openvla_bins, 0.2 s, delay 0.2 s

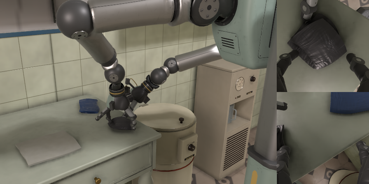R -79 84 1288, -74 67 13, -18 -38 91, 126, tips 0 -76 145, 23 100 132, 0 74 147, -23 103 129. L -71 130 1138, 7 85 52, 88 19 -43, 93, tips 0 56 145, 23 -103 129, 0 -55 146, -23 -103 129. Camera 1393, 0 -94 -34

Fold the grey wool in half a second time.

128 128 128 128 128 128 255 128 128 128 128 128 128 128 128 128 128 128 128 128 128 128 128 128 128 190 128 128 128 128 128 128 128 128 128 128 128 128
